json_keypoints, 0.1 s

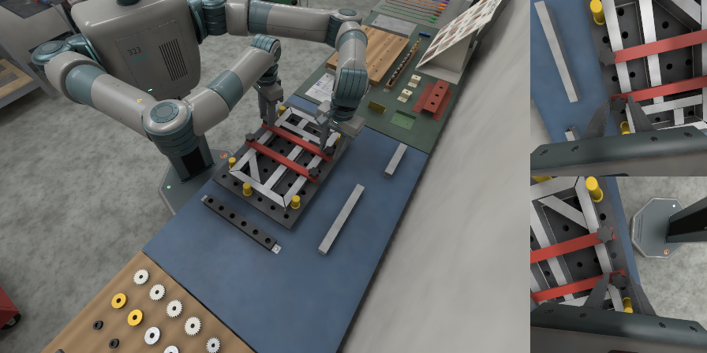R 386 227 103, 0 0 -100, -99 11 0, 42. L 624 303 103, 0 0 -100, -97 -23 0, 42. Base. Camera 913 -157 755, -44 30 -85, 60 80 -2
{"right": {"points": [385.5, 226.7, 223.0, 416.6, 223.9, 103.0, 354.7, 230.6, 103.0]}, "left": {"points": [624.1, 302.5, 222.6, 593.7, 295.4, 102.6, 654.2, 309.8, 102.5]}, "base": [0.0, 0.0, 0.000]}

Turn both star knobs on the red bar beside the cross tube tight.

{"right": {"points": [386.3, 226.5, 223.0, 405.3, 224.9, 103.0, 367.3, 229.0, 103.1]}, "left": {"points": [624.4, 303.0, 222.2, 605.6, 298.7, 102.3, 642.8, 307.5, 102.2]}}
